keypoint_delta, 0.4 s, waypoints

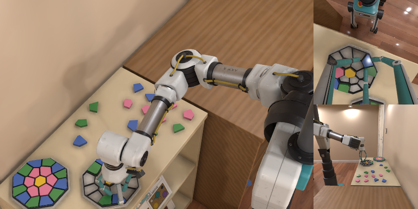R -115 1381 717, 0 100 0, -69 0 -72, 40, tips 0 -27 200, 22 13 199, -23 13 199. Base. Camera 1418, 1 78 62, 100 -1 0

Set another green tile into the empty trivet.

R566493593519501477480500521t500500500i500500500m500500500 B500500500
